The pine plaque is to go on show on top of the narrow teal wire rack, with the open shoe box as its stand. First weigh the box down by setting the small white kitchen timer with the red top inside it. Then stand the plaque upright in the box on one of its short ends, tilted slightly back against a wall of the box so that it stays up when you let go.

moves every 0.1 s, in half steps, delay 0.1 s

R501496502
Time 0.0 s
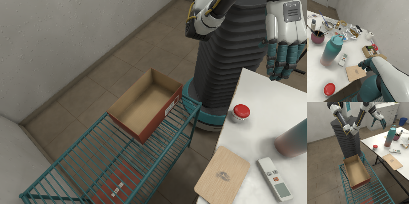C557 R572589338500600500513500401096t515488623i521606624m504606625r487607622l472604602e535602399

R498502501502504494500
R490508499505510483500
R481516500509516469500
R475520501513522458500
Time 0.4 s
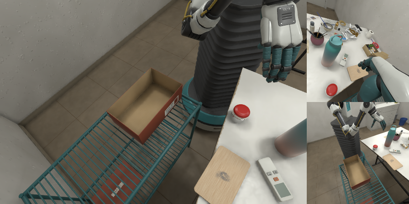C557 R571590338506600502509501400096t515488623i521606624m504606625r487607622l472604602e532601400

R470522503517526451500
R469524507521528446500
R469524512523528444500
R469524512524530442500
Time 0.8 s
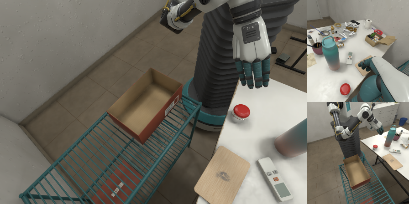C557 R565596339545589510492516402096t515488623i521606624m504606625r487607622l472604602e512597410

R469524512524530442500
R469524513522530442500
R471524514519532443500
R471524514519534443500
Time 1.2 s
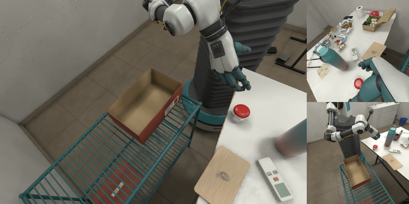C557 R559601341580560509482538409096t515488623i521606624m504606625r487607622l472604602e496591425

R472522517518534443500
R472520517517536445500
R474520517516538448500
R478518518517538453500
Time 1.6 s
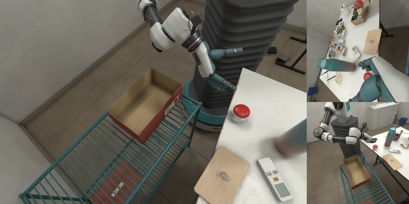C557 R554604344596526494480556420096t515488623i521606624m504606625r487607622l472604602e486583441

R482514518516532461500
R488512513514526469500
R494506506508518480500
R499502502
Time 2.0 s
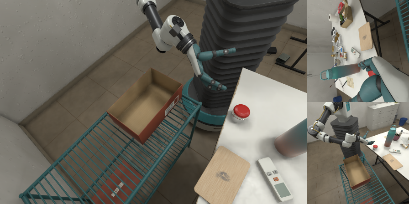C557 R549607347596498471481571433096t515488623i521606624m504606625r487607622l472604602e483578451

hold
R502498499500500500500
hold
hold
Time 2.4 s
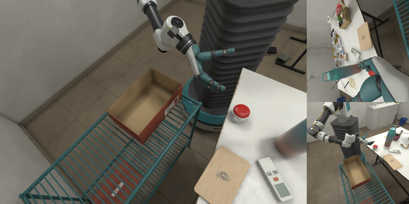C557 R549607347595496469481572434096t515488623i521606624m504606625r487607622l472604602e482578452

hold
hold
hold
R507496498
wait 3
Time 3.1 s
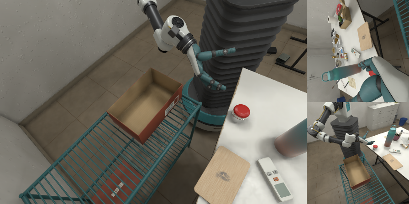C557 R549607347595496469481572433096t515488623i521606624m504606625r487607622l472604602e483578452

R504496499
R505492497501502496500
R504486495500506492500
R504480493500510485500
R503474490500514479500
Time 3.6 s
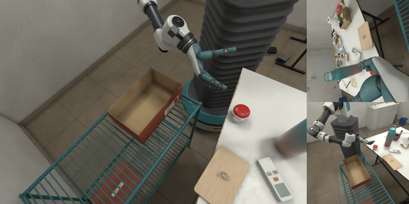C557 R549605346594494467482573434096t515488623i521606624m504606625r487607622l472604602e483578452

R500470487501518475500
R494468486504522472500
R490472484508526467500
R485482487511528466500
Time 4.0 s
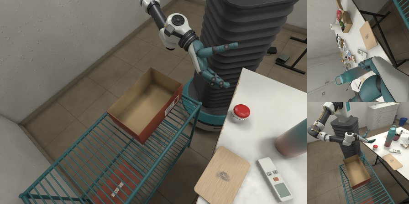C557 R548599344587478455487577437096t515488623i521606624m504606625r487607622l472604602e483580455

R481492488515530465500
R480504492521530465500
R482518499528528465500
R486530504531526468500e510514522
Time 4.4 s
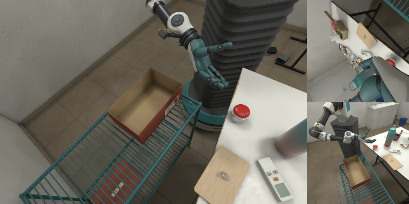C557 R543597341567464435496586449096t515488623i521606624m504606625r487607622l472604602e486584459

R491538510532522470500e512516522
R501546517535518473500
R507546519535514475500
R512546522532510478500
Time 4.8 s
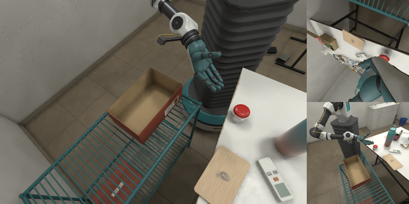C557 R539605342547469417510595470096t515488623i521606624m504606625r487607622l472604602e488587463

R516540524528508483500
R516534522525504487500
R516524517520502489500
R513514512512500493500
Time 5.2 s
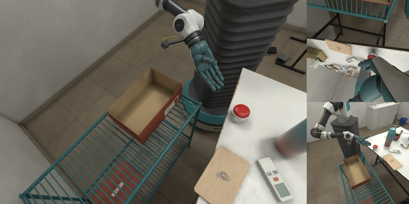C557 R541615347538482409522597490096t515488623i521606624m504606625r487607622l472604602e490590467

R509506505
R504502499502500501500
hold
hold
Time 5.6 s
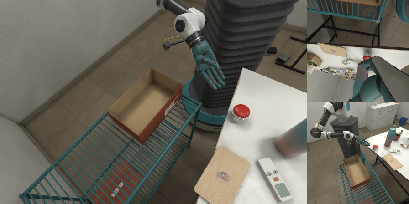C557 R543617349538486408525597495096t515488623i521606624m504606625r487607622l472604602e491590468

R507502498508506494500
R511506499517512484500
R517510499524520476500
R521516500532524470500
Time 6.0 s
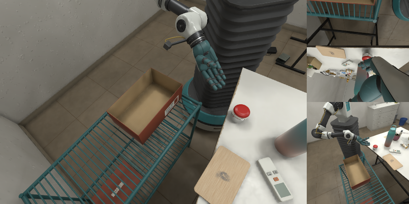C557 R543618349533490406529596500096t515488623i521606624m504606625r487607622l472604602e493592468

R528520498539526468500
R532522497544526465500
R537522495545528463500
R538522493546528466500
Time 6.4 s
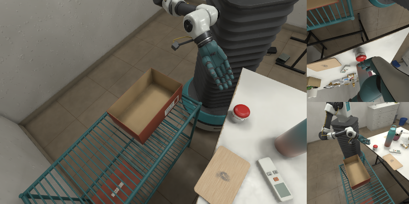C557 R547623349514511402553583517096t515488623i521606624m504606625r487607622l472604602e506606466

R543524490548528467500
R543522490548528467500
R545522491547528468500
R545522491549528471500
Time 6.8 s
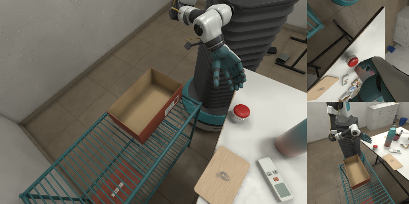C557 R554629348502538408574562527096t515488623i521606624m504606625r487607622l472604602e525619455

R547520489551528472500
R549520490552528474500
R552520489551530476500
R550520488551528478500
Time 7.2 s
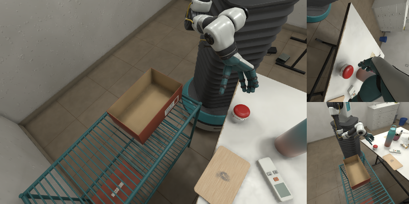C557 R565636346496573432592530527096t515488623i521606624m504606625r487607622l472604602e542624441

R546524487546524481500
R538530485538522485500
R525534487526514491500
R514530490512508495500
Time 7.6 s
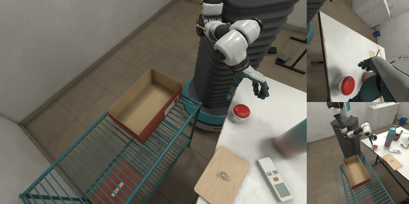C557 R574643344498592461598509515096t515488623i521606624m504606625r487607622l472604602e552623430

R507516496505504497500
hold
hold
hold
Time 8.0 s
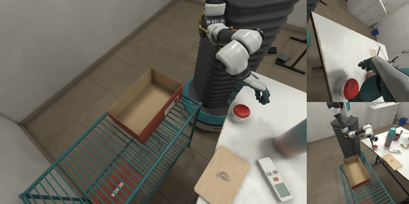C557 R576647343499594467599506512096t515488623i521606624m504606625r487607622l472604602e554622428

hold
R499498502
hold
hold
R501496502
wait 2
R500512494t500505501i500495501m500495500r500495500l500497502
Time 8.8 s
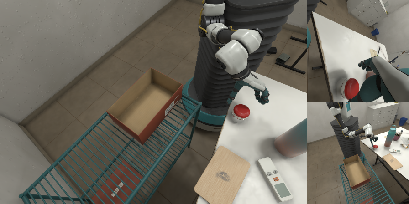C557 R576647343498594467599506512096t515488623i521606624m504606625r487607622l472604602e554622428

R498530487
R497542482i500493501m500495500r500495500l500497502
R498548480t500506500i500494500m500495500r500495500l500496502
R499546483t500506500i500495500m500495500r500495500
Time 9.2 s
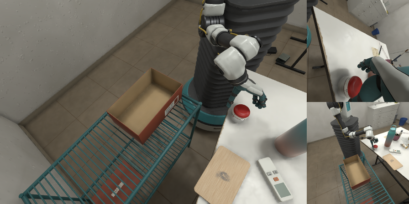C557 R575652341498594467599506512094t515492624i521601625m504602625r488602622l472602604e553622427

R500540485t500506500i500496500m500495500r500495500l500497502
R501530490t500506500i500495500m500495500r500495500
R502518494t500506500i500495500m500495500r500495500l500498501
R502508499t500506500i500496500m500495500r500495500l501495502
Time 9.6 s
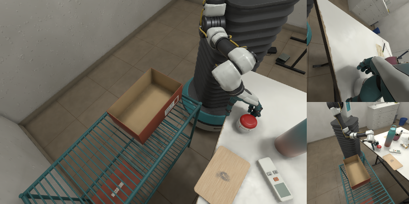C557 R575663337498594467599506512080t515500624i521593626m504596625r488596622l472597606e554621425

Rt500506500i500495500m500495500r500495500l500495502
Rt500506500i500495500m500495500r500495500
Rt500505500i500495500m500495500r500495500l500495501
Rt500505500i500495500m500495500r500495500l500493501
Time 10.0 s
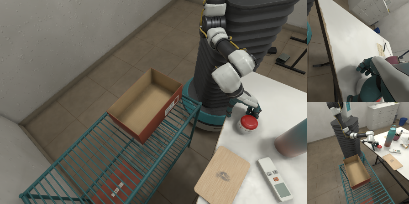C557 R575664337498594467599506512068t515506624i521588625m504590625r488590622l472592608e554621425

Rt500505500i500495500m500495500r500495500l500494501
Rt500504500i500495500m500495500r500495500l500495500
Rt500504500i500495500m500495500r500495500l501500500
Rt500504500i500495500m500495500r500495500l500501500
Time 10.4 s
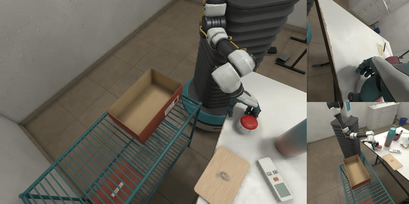C557 R575664337498594467599506512054t515513624i521581625m504583625r488583622l472585609e554621425

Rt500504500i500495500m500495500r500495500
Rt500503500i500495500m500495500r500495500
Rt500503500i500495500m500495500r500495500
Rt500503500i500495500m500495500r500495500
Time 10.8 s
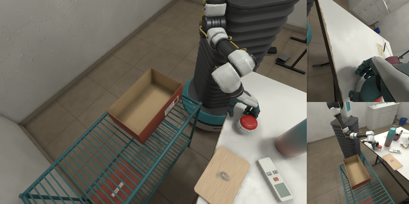C557 R575664337498594467599506512044t515517624i521575625m504577625r488577622l472586609e554621425

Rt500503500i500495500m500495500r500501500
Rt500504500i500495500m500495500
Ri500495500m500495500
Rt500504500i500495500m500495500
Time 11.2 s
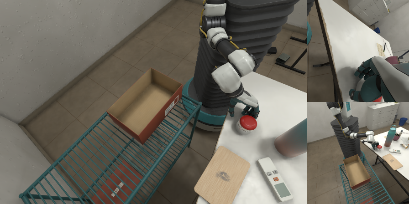C557 R575664337498594467599506512036t515520624i521569625m504572625r488575622l472586609e554621425

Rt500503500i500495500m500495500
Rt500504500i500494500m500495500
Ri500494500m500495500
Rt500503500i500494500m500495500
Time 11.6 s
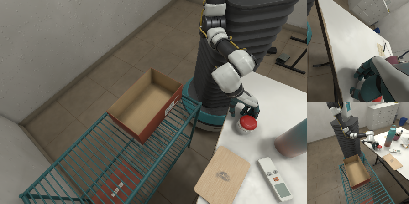C557 R575664337498594467599506512024t515524624i521562626m504565625r488577622l472586609e554621425

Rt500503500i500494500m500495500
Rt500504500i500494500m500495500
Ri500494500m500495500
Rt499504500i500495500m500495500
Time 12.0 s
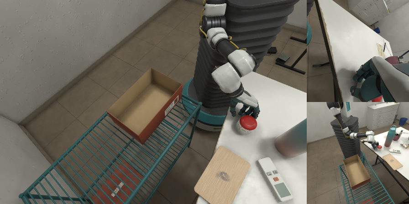C557 R575664337498594467599506512014t516528624i521555626m504559625r488577622l472586609e554621425

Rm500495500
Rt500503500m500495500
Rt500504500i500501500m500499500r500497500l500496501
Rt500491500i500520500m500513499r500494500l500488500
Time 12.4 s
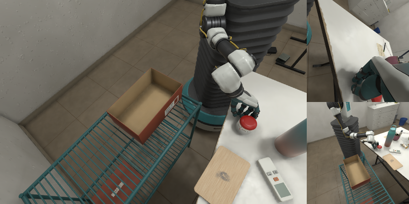C557 R575664337498594467599506512004t515532624i521550626m504553626r488577622l472586609e554621425

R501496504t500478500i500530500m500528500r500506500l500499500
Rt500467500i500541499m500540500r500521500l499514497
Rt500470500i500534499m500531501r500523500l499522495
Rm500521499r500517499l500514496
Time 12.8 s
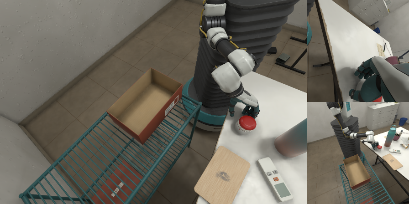C557 R575664337498594467599506512049t515514625i521578626m504578626r488582622l472585610e554621425

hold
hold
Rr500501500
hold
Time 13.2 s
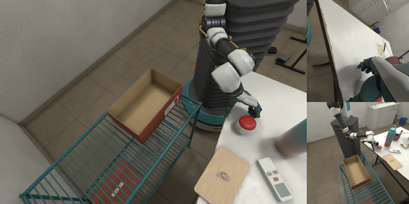C557 R575664337498594467599506512089t515495625i521599626m504599625r488599621l472599605e554621425

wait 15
R503498497
R504498489
R505496476
R508496467
R510498461498500499500
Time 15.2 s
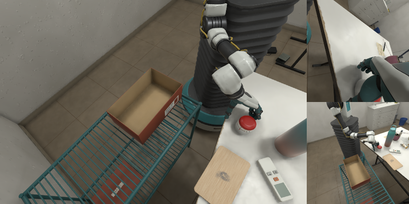C557 R575664335498594467599506512089t515495625i521599626m504599625r488599621l472599605e555620423

R511498457
R509498463
R506498473
R505496485
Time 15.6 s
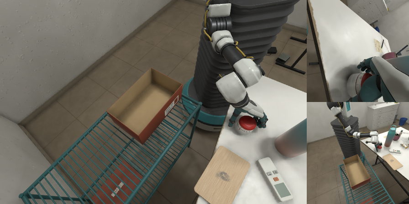C557 R577665326499594466599505512089t515495625i521599626m504599625r488599621l472599605e557617414

hold
hold
hold
Ri500499500m500498500r500498500l500501500
Rt500504500i500496500m500495500r500494500l500498501
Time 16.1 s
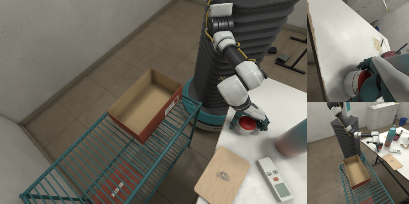C557 R577664324499594466599505512089t515495625i521599626m504599625r488599621l472599605e558615412

Ri500496500m500495500l500497501
Rt500504500i500496500m500495500r500494500l500496502
Rt500504500i500496500m500495500r500494500l500495502
Rt500504500i500496500m500495500r500494500l500494502
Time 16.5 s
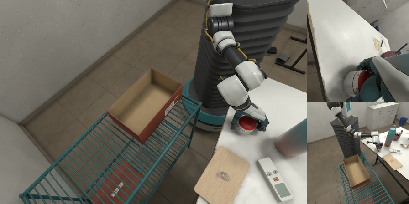C557 R577664324499594466599505512079t515499625i521594626m504593625r488592621l473594608e558615412

Ri500496500m500495500r500495500l500496501
Rt500503500i500496500m500495500r500495500l500493501
Rt500503500i500496500m500495500r500495500l500494500
Rt500503500i500496500m500495500r500495500l500495500
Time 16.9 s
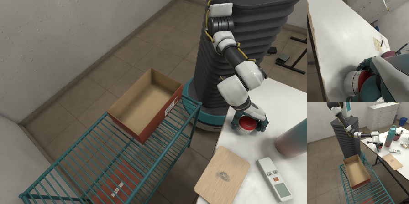C557 R577664324499594466599505512069t515504625i521588626m504586625r488585621l473586609e558615412

Rt500503500i500496500m500495500r500495500l500496500
Rt500503500i500496500m500495500r500495500l500495500
Rt500504500i500496500m500495500r500495500l500495500
Ri500496500m500495500r500495500l500495500
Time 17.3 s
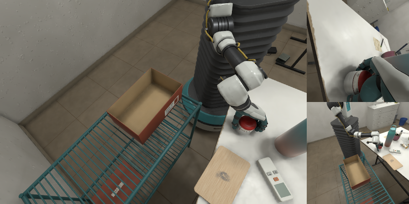C557 R577664324499594466599505512060t515507625i521584626m504581625r488579621l473580609e558615412

Rt500499500i500495500m500501500r500495500l499495500
Rr500495500l499495500
Rt500503500i500499500m500499500r499500500l500501500
Rt500512500i500497500m500496500r500501500
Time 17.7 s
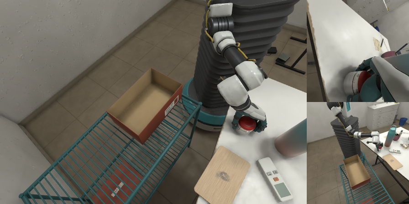C557 R577664324499594466599505512060t515506625i521580626m504581625r488573621l472574609e558615412

Rt501519499i500494499m500494499
Rt501519498i500492499m500495499
Rt501518498i500490499m500493499r500499500l500499500
Ri500489499m500492499l500498500
hold
Rr500499500
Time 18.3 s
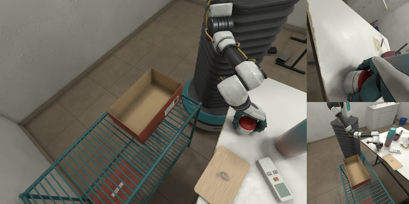C557 R577664324499594466599505512056t516509625i521580626m504579626r488573621l473575609e558615412

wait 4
R495476503
R485456502499504502500
R459444504499514502500
R430448510500522500500
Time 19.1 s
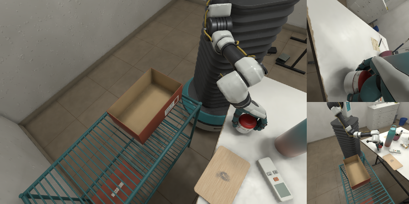C557 R575659324498594466599506509056t516509625i521581626m504579626r488573621l473575609e556616413

R405458515500528500500
R394466518502532501500
R390472519502532501500
R390472519500530500500
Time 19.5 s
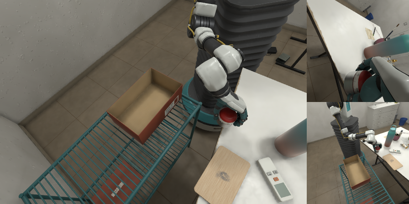C557 R554651327490594468599506488056t516509625i521581626m504579626r488573621l473575609e540616419

R390472519499530502500
R390472517499528502500
R389472514500528500500
R389472514500528500500
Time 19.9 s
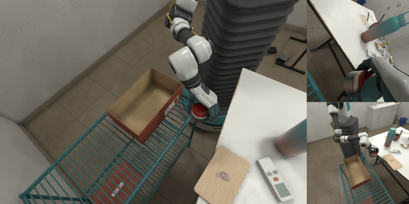C557 R532647330484594471595507469056t516509625i521580626m504579626r488573621l473575609e517610427

R388474518499528502500
R389480520499528502500
R389488527502528501500
R390496531502528501500
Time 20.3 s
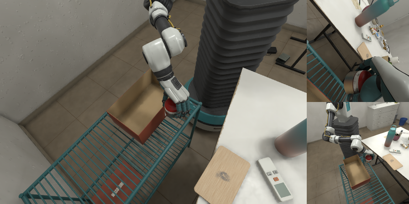C557 R507642333478594475586507450056t516509625i521580626m504579626r488573621l473575609e496596435

R393510536501528502500
R402528541499528502500
R416550543500526500500
R429568547499524502500
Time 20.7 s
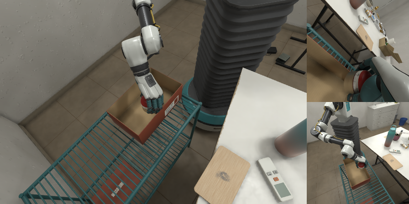C557 R481647342473594481572507431056t516509625i521580626m504579626r488573621l473575609e484579442

R452586548498520501500
R471596548498516501500t499518498i499489499m501492498
R489586536499510502500
R498572527499506502500
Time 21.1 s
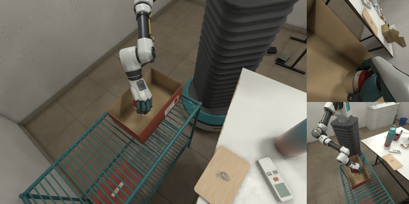C557 R471663351471594484563506422056t516509625i521580626m504579626r488573621l473575609e486584448

R504550514500504500500
R506532506
R506512502
hold
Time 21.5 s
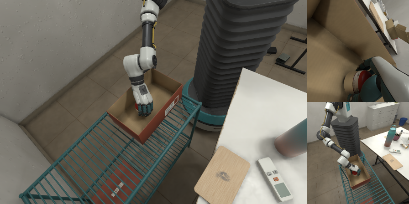C557 R471677354470594485560506420056t515509624i521580626m505579626r488573621l473575609e492594448

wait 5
R502494499t501518498
hold
hold
hold
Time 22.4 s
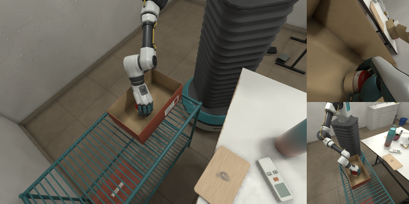C557 R471677354470594485560506420056t515509624i521580626m505579626r488573621l473575609e493594448

R504498501
R504502501
R504504501
R502506501
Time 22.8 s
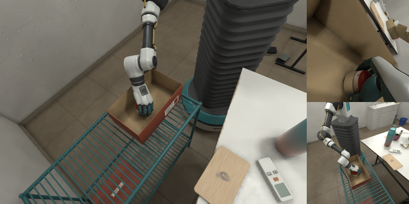C557 R471678354470594485560506420056t515509624i521580626m505579626r488573621l473575609e493595448

R502506501
R502506501
R504506501
R503494503
